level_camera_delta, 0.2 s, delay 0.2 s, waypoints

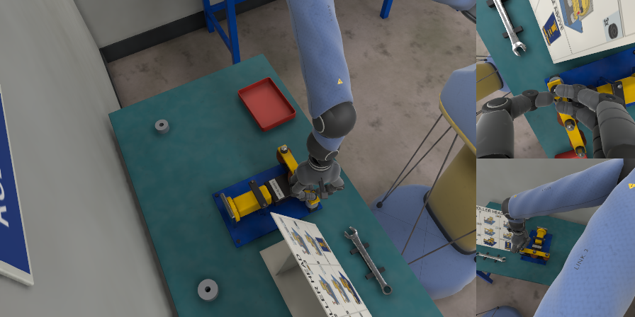R 131 1049 493, 0 100 0, -100 0 -1, 2, tips 0 -15 157, 15 9 159, -15 11 159. Base. Camera 1182, -7 86 51, 100 8 0

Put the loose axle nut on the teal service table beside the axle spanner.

R522494500500515500498t500506497i500495497m500495497 B500500500
